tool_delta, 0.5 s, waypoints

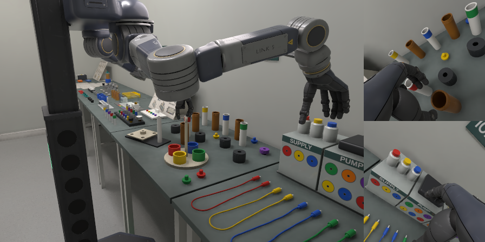R 357 183 638, 0 100 0, 86 0 50, 96, tips 15 -12 123, 21 106 124, 4 106 125, -13 107 122, -28 104 102. L 7 324 1164, 0 100 0, -72 0 -69, 50, tips 15 -14 124, 24 -79 125, 6 -79 125, -10 -40 66, -21 -39 60. Base. Camera 1245, 0 29 96, 100 1 0

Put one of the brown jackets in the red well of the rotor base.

R501500500 L508508509500500499499t500499500i500500500m501501500r500500501l500501500
